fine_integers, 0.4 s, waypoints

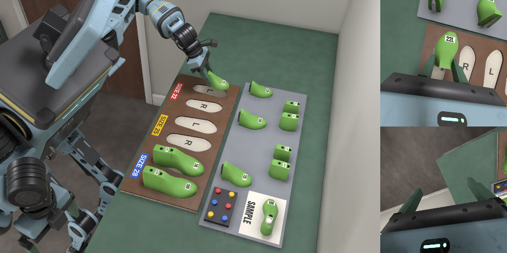R 401 -372 298, 0 0 -100, 0 100 0, 110. L 374 494 87, 50 9 -86, 17 -99 0, 40. Base. Camera 851 -580 1099, -31 59 -74, 88 47 0
40071,-37196,29804,3,31407,6,11000,37448,49395,8670,-29762,-2539,-8070,4026,0,0,0

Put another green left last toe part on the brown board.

40067,-37199,29814,4,31406,2,11000,36698,50009,5836,-29750,-2542,-8053,2903,-1,3,1
